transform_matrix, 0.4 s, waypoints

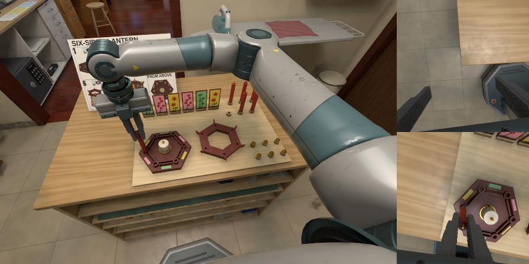R 523 85 125, 0 -1 -100, 0 -100 1, 16. L 409 443 229, 0 0 -100, 0 -100 0, 128. Base. Head -14 50. Camera 129 -16 576, 62 -16 -77, -25 -97 0
right matrix: 1.000 0.000 -0.001 0.523 0.000 -1.000 -0.005 0.085 -0.001 0.005 -1.000 0.125; gripper: 0.016
left matrix: 1.000 0.001 -0.002 0.409 0.001 -1.000 -0.002 0.443 -0.002 0.002 -1.000 0.229; gripper: 0.128
base: 0.000 0.000 0.000
head: -0.249 0.879

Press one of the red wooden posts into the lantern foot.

right matrix: 1.000 0.001 0.000 0.522 0.001 -1.000 -0.002 0.085 0.000 0.002 -1.000 0.119; gripper: 0.000
left matrix: 1.000 0.001 -0.001 0.409 0.001 -1.000 -0.001 0.443 -0.001 0.001 -1.000 0.229
